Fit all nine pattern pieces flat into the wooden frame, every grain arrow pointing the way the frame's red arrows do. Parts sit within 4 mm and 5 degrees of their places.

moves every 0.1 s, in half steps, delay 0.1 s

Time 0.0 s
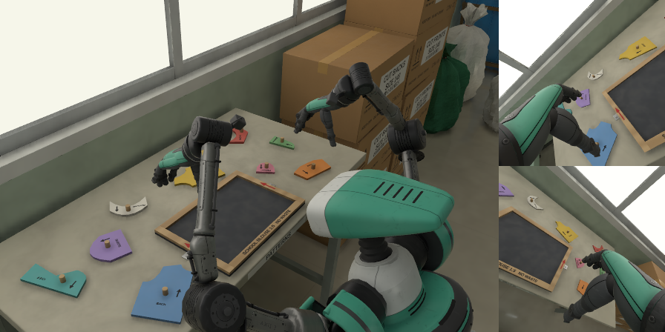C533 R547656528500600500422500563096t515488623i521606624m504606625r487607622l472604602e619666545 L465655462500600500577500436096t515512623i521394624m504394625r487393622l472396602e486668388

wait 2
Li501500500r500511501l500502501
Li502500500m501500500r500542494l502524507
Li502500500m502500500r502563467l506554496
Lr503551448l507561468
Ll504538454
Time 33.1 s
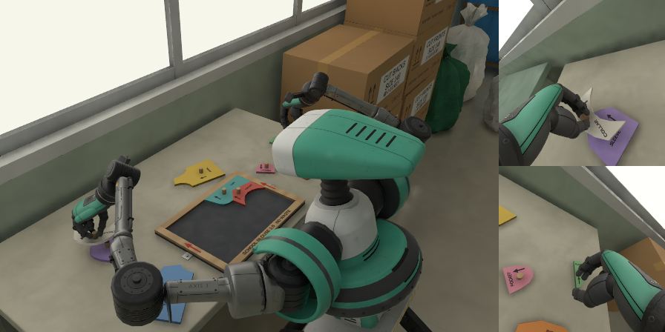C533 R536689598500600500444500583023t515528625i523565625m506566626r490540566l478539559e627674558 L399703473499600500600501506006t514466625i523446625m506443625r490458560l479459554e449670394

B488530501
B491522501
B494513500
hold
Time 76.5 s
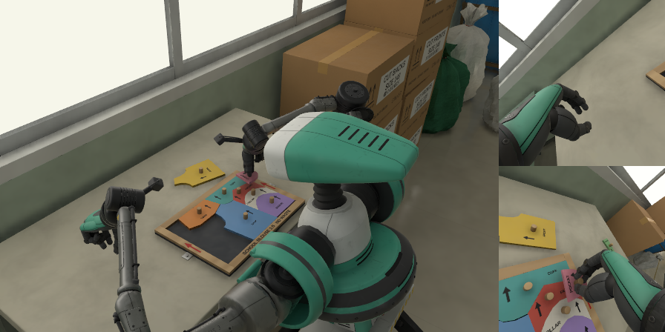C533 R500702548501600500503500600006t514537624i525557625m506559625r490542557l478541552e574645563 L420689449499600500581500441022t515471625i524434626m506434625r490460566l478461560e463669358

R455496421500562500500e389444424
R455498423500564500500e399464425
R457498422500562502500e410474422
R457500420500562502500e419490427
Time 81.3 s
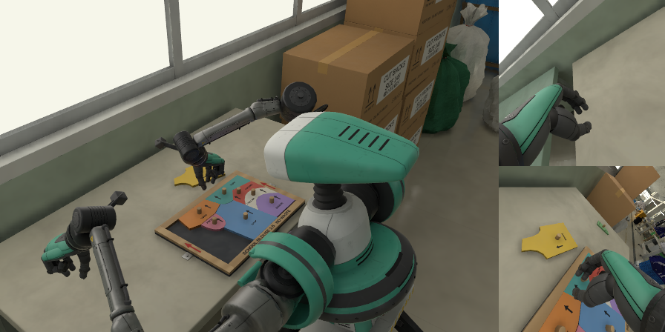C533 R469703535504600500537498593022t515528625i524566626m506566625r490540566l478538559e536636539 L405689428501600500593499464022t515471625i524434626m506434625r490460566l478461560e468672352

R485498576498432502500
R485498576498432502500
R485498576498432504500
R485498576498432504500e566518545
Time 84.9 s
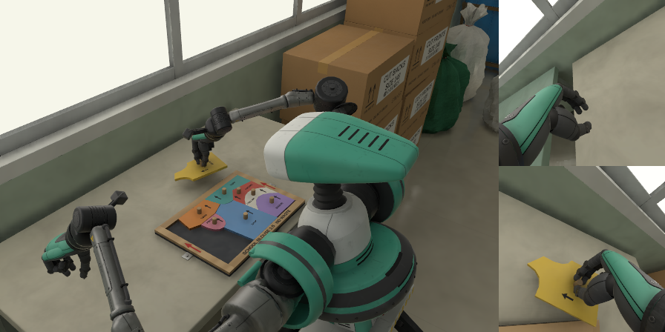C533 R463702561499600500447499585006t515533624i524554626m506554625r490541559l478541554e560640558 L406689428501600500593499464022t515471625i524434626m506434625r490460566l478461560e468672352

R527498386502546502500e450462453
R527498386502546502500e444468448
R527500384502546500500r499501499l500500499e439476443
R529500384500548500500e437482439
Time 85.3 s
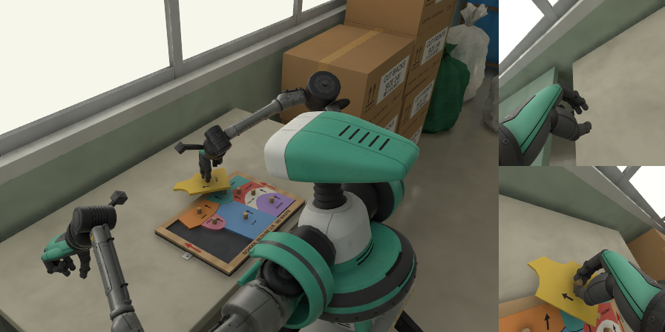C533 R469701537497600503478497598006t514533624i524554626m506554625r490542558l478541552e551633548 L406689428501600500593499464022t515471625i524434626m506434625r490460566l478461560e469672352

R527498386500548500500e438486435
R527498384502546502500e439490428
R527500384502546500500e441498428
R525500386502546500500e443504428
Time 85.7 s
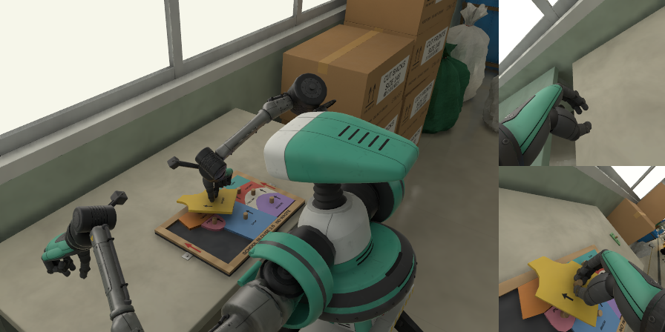C533 R476701509497600505517495598006t514533624i524554626m506554625r490543557l478541551e535629530 L406689428501600499593499464022t515471625i524434626m506434625r490460566l478461560e468672352

R525504386502546500500e441526442
R523512401502538500500e440552465
R518524427500528500500e447560480
R509528457498518500500e467544490
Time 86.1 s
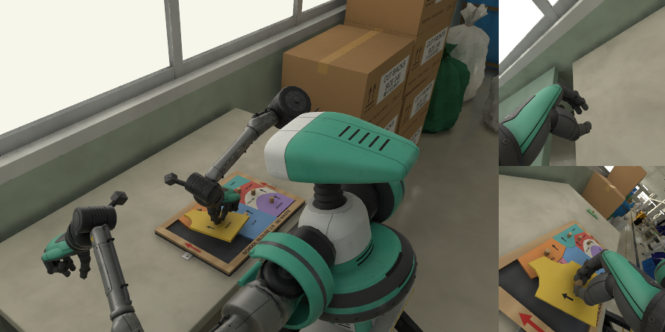C533 R482703487499600508546493589006t514533624i524554626m506554625r490543557l478541551e523638520 L406689428501600500593499464022t515471625i524434626m506434625r490460566l478461560e469672352

R506522479498508500500e483524496
R503512494
hold
hold
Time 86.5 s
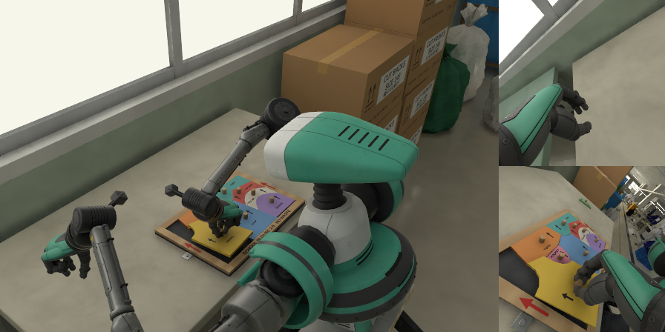C533 R483707483500600507551494586006t514533624i524554626m506554625r490543557l478541551e521641520 L406689428501600500593499464022t515471625i524434626m506434625r490460566l478461560e469672352

hold
R500502498506504503500
R502502498513508505500
R502502498513508505500t502508498i499494498m500498500
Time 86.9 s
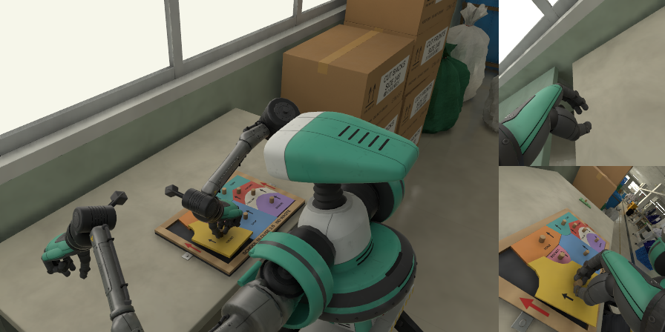C533 R483708483498599510553492585006t514533624i524554626m506554625r490543557l478541551e520641518 L406689428501600500593499464022t515471625i524434626m506434625r490460566l478461560e469672352

R500502498511506505500
R500504498506504503500
R502508500
R502510500
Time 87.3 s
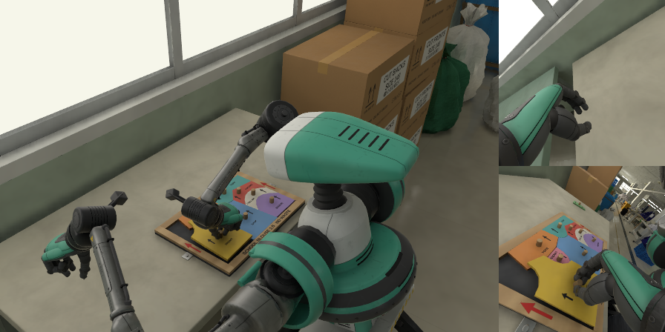C533 R483708482496599517556488582006t515533624i524554626m506554626r490543557l478541551e519641515 L406689428501600500593499464022t515471625i524434626m506434625r490460566l478461560e469672352

R502508498
R501504492
R501502490
R501502494498500500500
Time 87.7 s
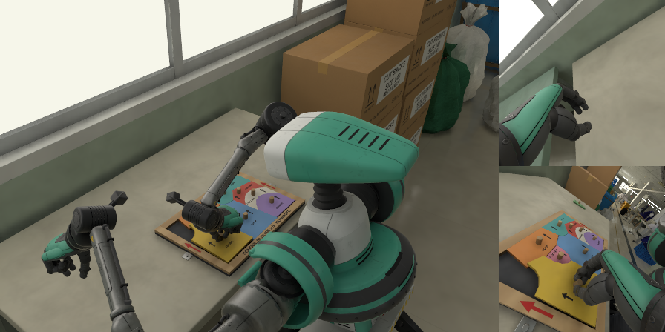C533 R483710481496599517556488582006t515533624i524554626m506554626r490543557l478541551e519642515 L406689428501600500593499464022t515471625i524434626m506434625r490460566l478461560e469672352

R502504498494500499500e498514514
R500508500492500499500e497522523
R500508502492500499500e499520524
R500506504492500499500e500514520
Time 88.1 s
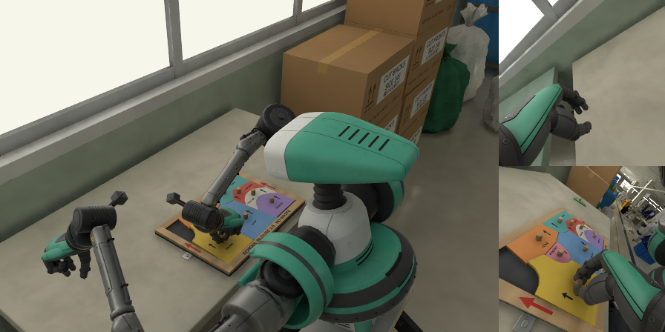C533 R483711481497599513556491582006t515534624i524555626m506555626r490543557l478541551e518644517 L406689429501600500593499464022t515471625i524434626m506434625r490460566l478461560e468672352

R503508506492500499500e503514524
hold
hold
hold
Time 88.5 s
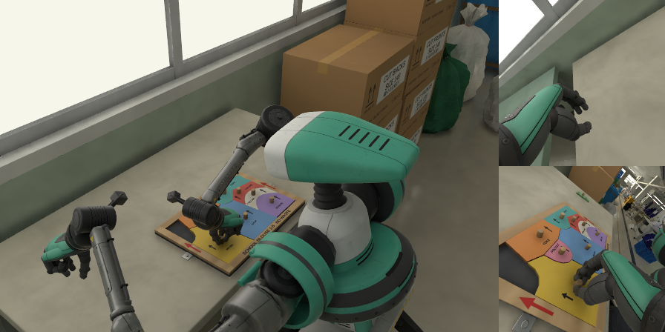C533 R483713482498600508556495583006t515533624i524554626m506554626r490543557l478541551e518647521 L406689428501600500593499464022t515471625i524434626m506434625r490460566l478461560e469672352

R502500502t501504499i499497499m500499500
Rt499500500i500499500m500500501
R504500504t500499500i500501500m500501500
Rt500499500i500502500m500502500
R502492502t500499500i500503500m500503500
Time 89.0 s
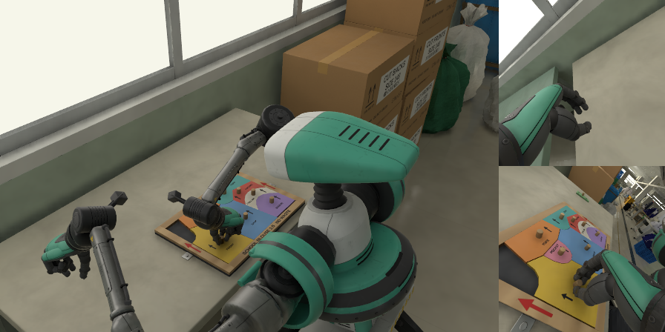C533 R484713482498600508556495583009t515531625i524555626m506554626r490543557l478541551e518647521 L406689428501600500593499464022t515471625i524434626m506434625r490460566l478461560e469672352

R500480502t500498500i500503500m500504500e508482497
R503464506t500493499i500510499m500510499r500500502l500499501e516466496
R506456513500496500500r500500504l501497503e523462505
R515464539500490500500t500497500i499506500r500500504l501498505e535460526
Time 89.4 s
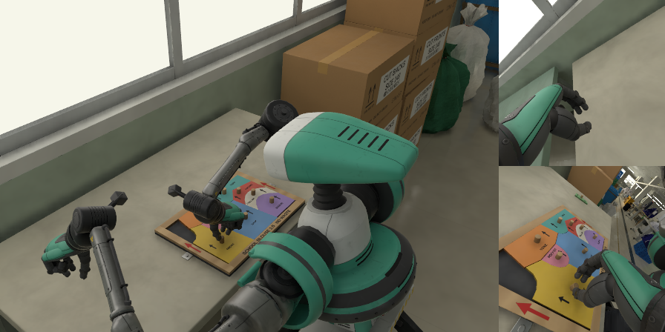C533 R484706484497600508555495583023t515526624i524564625m506564625r490542559l478540553e522641522 L405689428501600500593499464022t515471625i524434626m506434625r490460566l478461560e469672352

R526482567498486500500t500501500r500498505l501499503e553450538
R535492591498482498500t500504500r500499503l500500502e574442550
R540494604498478498500t500503500l500500502e582460567
R543496610498476498500r500500502e590468566
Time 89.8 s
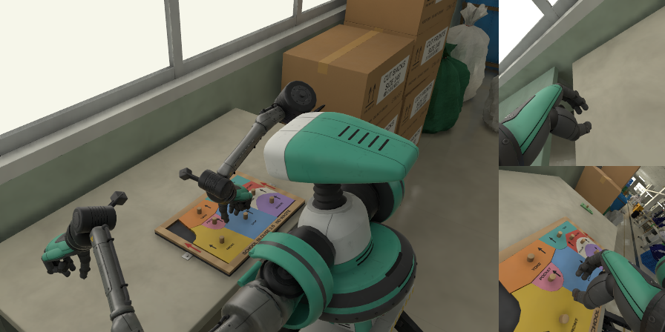C533 R491704502496600506543496590023t515528624i523565626m506566625r490541563l478539556e536631534 L406689428501600500593499464022t515471625i524434626m506434625r490460566l478461560e469672352

R543498610498474498500l501500502e598474563
R543498608500474498500l501500502e600492565
R541496608500476498500r500499501e601516571
R541498610500476498500e605536572
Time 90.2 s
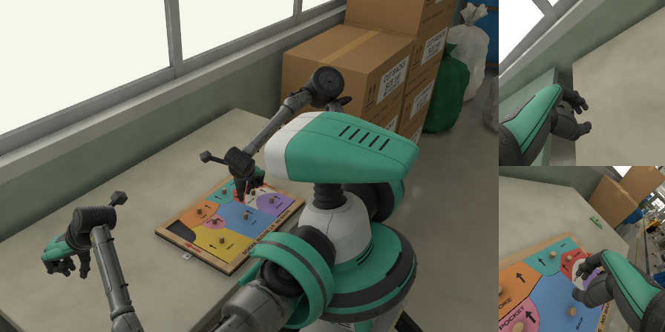C533 R499703526496600504525497597022t515528624i523565626m506566625r490541565l479539559e558629549 L406689428501600500593499464022t515471625i524434626m506434625r490460566l478461560e469672352

R541498610500474498500r500499501
R541498608500474498500
R539498608500476498500e614570545
R537498609500476498500e611594542
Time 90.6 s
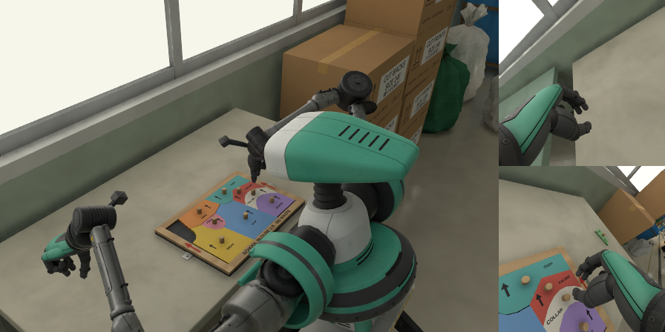C533 R507703547496600503508498600022t515528624i523565626m506566625r490540566l479539559e577637559 L406689428501600500593499464022t515471625i524434626m506434625r490460566l478461560e469672352

R539500610500476498500e606598526
R539498612502476500500e600590509
R541498612502476500500e588584496
R541496612502476498500
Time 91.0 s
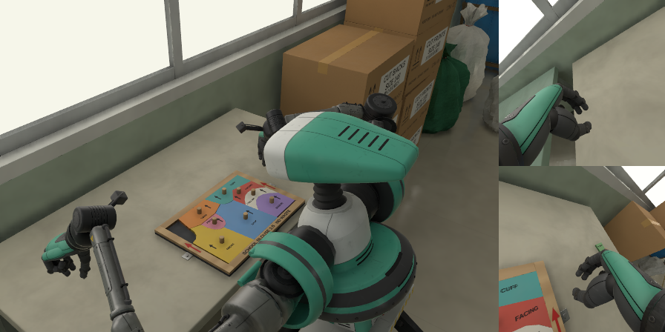C533 R515702572497600501490499599022t515528624i523565626m506566625r490540566l479539559e600657565 L406689428501600500593499464022t515471625i524434626m506434625r490460566l478461560e469672352

R539498614502476498500
R539498614500476498500
R541498614500476498500
R541498614502476500500
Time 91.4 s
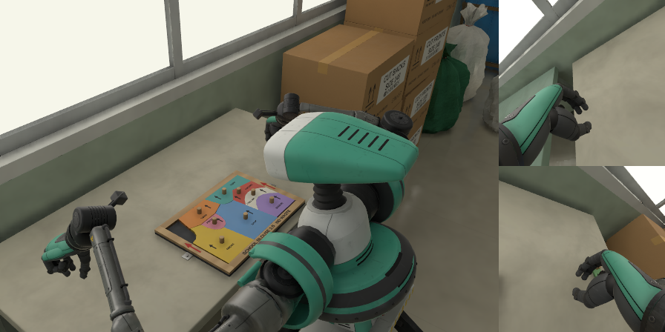C533 R524702599499600500469500595022t515528624i523565626m506566625r490540566l479539559e616671561 L406689428501600500593499464022t515471625i524434626m506434625r490460566l478461560e468672352

R539498612502476500500
R536498603502478498500
R532498589502482500500
R523498562502488500500
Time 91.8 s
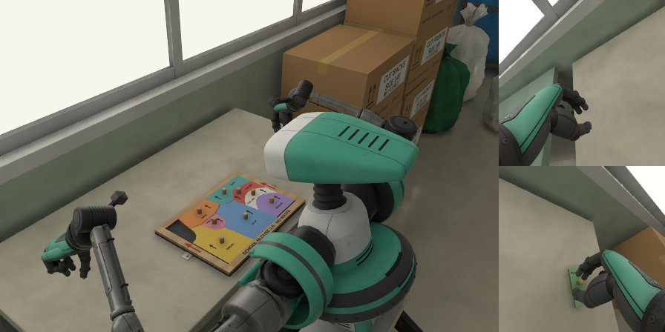C533 R531701619500600500455500589022t515528624i523565626m506566625r490540566l479539559e617673560 L406689428501600500593499464022t515471625i524434626m506434625r490460566l478461560e468672352

R512500533
R504500514502498500500
hold
hold
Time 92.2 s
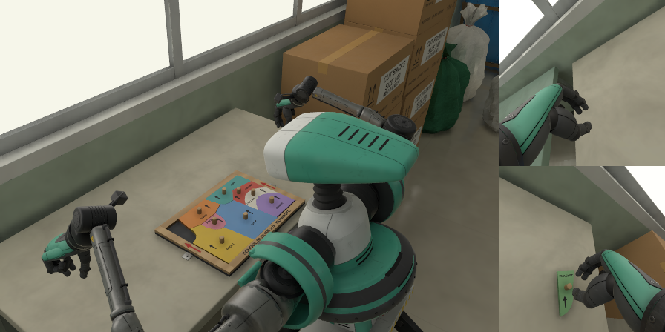C533 R533701625500600501451499587022t515528624i523565626m506566625r490540566l479539559e617673561 L406689428501600500593499464022t515471625i524434626m506434625r490460566l478461560e468672352

hold
R502512500
R500526498
R500538498
R500542500t500502500i500496500m500497500
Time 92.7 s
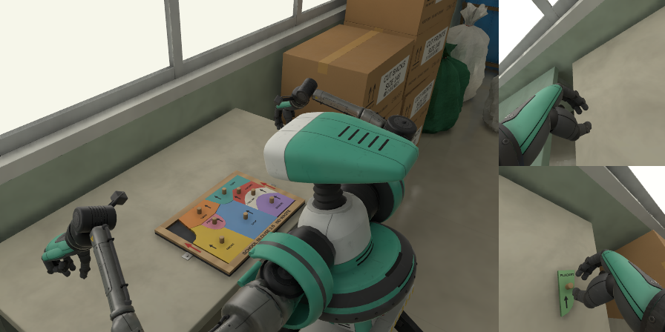C533 R533705625500600501451499587022t515528624i523565626m506566625r490540566l479539559e618674560 L406689428501600500593499464022t515471625i524434626m506434625r490460566l478461560e468672352

R502538500t500504500i500494500m500495500
R500530500t500504500i500494499
R500520500t500504500i500493499m500495500
R500510500498500500500t500504500i500494500m500495500
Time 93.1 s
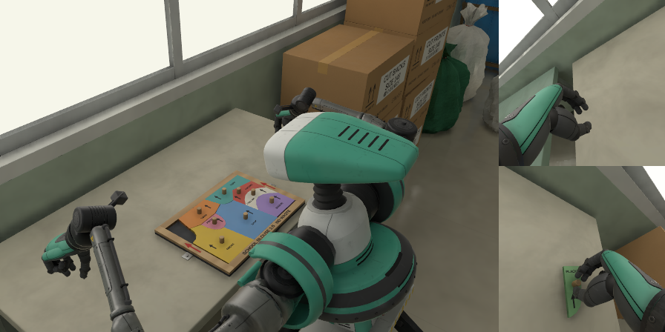C533 R533713625500600501451499587014t515531624i523560626m506562625r490540566l479539559e618675560 L406689428501600500593499464022t515471625i524434626m506434625r490460566l478461560e468672352

Rt500504500m500495500
Rt500499500i500495500m500495500
Rt500503499i500498499m500499499
Rt501508497i499497498m500498498r500501498l500501498
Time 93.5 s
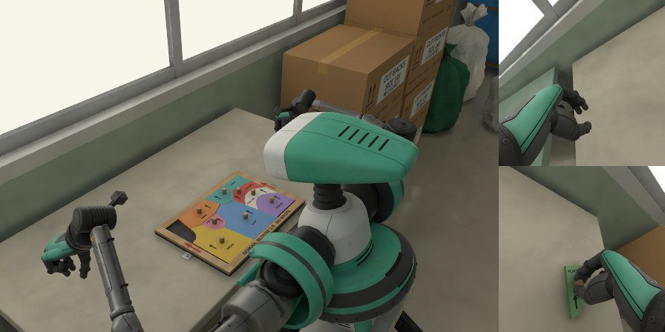C533 R533714625500600500451500587008t515533625i524555626m507557626r490540566l479539559e618675560 L406689428501600500593499464022t515471625i524434626m506434625r490460566l478461560e468672352

Rt501510497r500500497l501500497
R500492498t501508498m499497499l501500497
R500478498t501505499r500500497l501500498
R495458493r500500497l500501498
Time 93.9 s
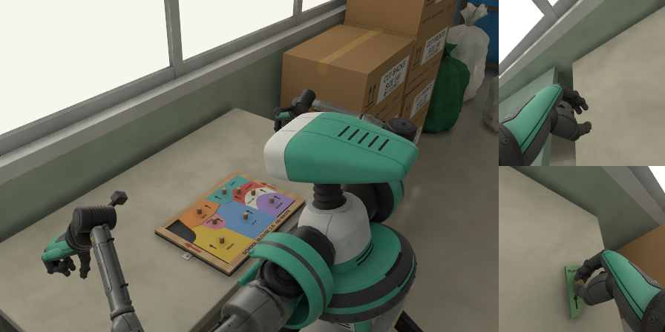C533 R533713625500600500451500587006t515535624i524555625m506558625r490540563l479539556e618674560 L406689428501600500593499464022t515471625i524434626m506434625r490460566l478461560e468672352

R488444481t500504499
R470452453502502498500r500501498l500501498
R455468427
R445484408502502498500
